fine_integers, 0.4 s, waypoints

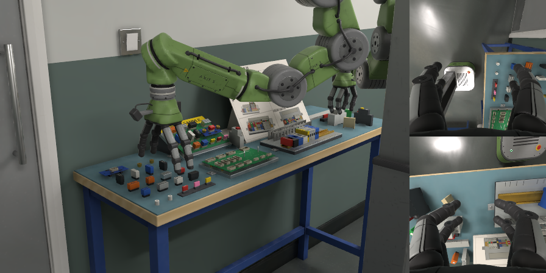R 382 -475 99, 0 1 -100, 6 100 1, 61, tips 18 -39 147, 18 39 147, -18 39 147, -18 -39 146. L 279 518 164, 0 0 -100, 100 -4 0, 126, tips 18 74 147, 18 -74 147, -18 -74 147, -18 74 147. Base. Camera -567 1185 545, 69 -66 -29, -69 -72 -1
38169,-47520,9879,967,31378,125,6123,1843,-3873,14684,1842,3850,14657,-1842,3917,14656,-1842,-3932,14648,27939,51775,16388,22690,21709,30,12610,1842,7400,14657,1842,-7408,14653,-1842,-7408,14653,-1842,7408,14653,0,0,0

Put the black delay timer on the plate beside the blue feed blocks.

37866,-54179,9909,10640,29550,36,6167,1843,-3891,14685,1842,3885,14660,-1842,3883,14653,-1842,-3952,14637,27888,51825,16354,22741,21711,-70,12610,1842,7402,14657,1842,-7410,14653,-1842,-7410,14653,-1842,7409,14653,-5,47,0
